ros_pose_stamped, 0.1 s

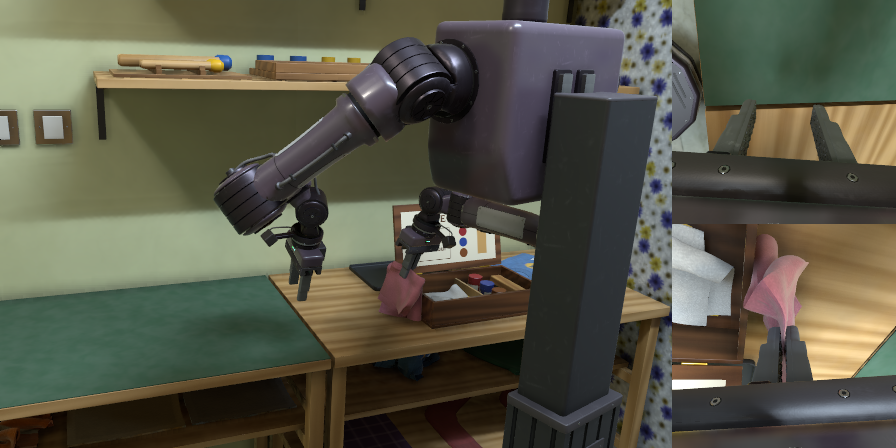R 469 -179 118, 29 12 -95, -6 99 11, 4. L 474 145 143, 29 -6 -96, 93 -24 29, 50. Base. Camera -626 887 662, 77 -59 -27, -60 -80 4
right_pose: {position: {x: 0.4685, y: -0.1789, z: 0.1182}, orientation: {x: -0.020, y: 0.987, z: 0.057, w: 0.148}}
right_gripper: {position: 0.0037}
left_pose: {position: {x: 0.4740, y: 0.1449, z: 0.1428}, orientation: {x: 0.780, y: 0.607, z: 0.097, w: 0.112}}
left_gripper: {position: 0.0497}
base: {forward: 0.0000, left: 0.0000, turn_left: 0.000}

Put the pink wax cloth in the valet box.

right_pose: {position: {x: 0.4578, y: -0.2184, z: 0.1056}, orientation: {x: -0.014, y: 0.986, z: 0.070, w: 0.150}}
right_gripper: {position: 0.0055}
left_pose: {position: {x: 0.4741, y: 0.1449, z: 0.1427}, orientation: {x: 0.780, y: 0.608, z: 0.097, w: 0.112}}
